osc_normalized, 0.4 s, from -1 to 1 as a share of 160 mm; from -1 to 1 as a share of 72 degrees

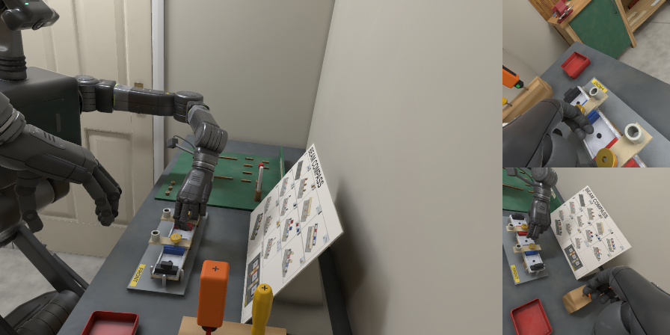R 520 -351 311, 0 0 -100, 64 77 0, 64, tips 14 7 124, 21 86 126, 4 87 126, -13 87 122, -27 89 109. L 513 13 75, -1 0 -100, -9 100 0, 34, tips 11 -22 124, 24 -71 125, 6 -72 125, -10 -40 66, -21 -39 60. Base. Camera 846 -651 593, -23 87 -43, 94 31 11

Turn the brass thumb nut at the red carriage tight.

[-0.007, -0.004, 0.002, 0.000, 0.000, 0.000, -0.33, 0.000, 0.000, 0.000, 0.000, 0.000, 0.000, 0.000, 0.000, 0.000, 0.000, 0.000, 0.000, 0.000, 0.000, 0.000, -0.104, -0.084, 0.006, 0.000, 0.000, 0.000, 0.29, 0.029, 0.023, 0.007, 0.000, 0.000, 0.000, 0.000, 0.000, 0.000, 0.000, 0.000, 0.000, 0.000, 0.000, 0.000, 0.000, 0.000, 0.000]
